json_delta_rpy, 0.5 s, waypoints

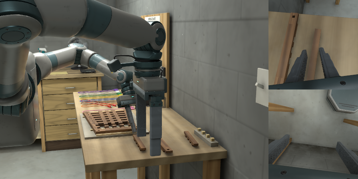R 429 -423 263, 0 0 -100, 0 100 0, 128. L 552 238 75, 13 -47 -87, -96 -27 0, 34. Base. Camera 235 -1193 550, 20 96 -19, 98 -21 -1

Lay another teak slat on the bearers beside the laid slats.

{"right": {"position": {"x": -0.2, "y": 0.3, "z": 0.1}, "rotation": {"roll": 0.0, "pitch": -0.1, "yaw": 0.0}}, "left": {"position": {"x": 0.9, "y": -24.7, "z": -18.0}, "rotation": {"roll": -0.6, "pitch": 0.0, "yaw": -16.2}}, "base": {"forward": 0.0, "left": -0.4, "turn_left": 0.0}}
